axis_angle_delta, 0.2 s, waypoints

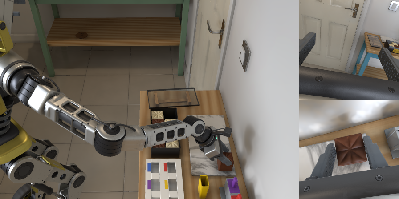R 448 -737 877, 43 -49 -75, -75 -66 0, 49. L 321 337 1141, 74 -67 -7, -67 -74 -1, 110. Base. Camera -260 -1007 1811, 54 50 -68, 68 -73 0

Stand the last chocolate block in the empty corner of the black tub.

right position: 0.1 0.7 3.6; rotation: -0.18 -0.89 -0.42 0.2; gripper: 4.6
left position: 0.0 0.0 0.0
base: 0.0 0.0 0.0
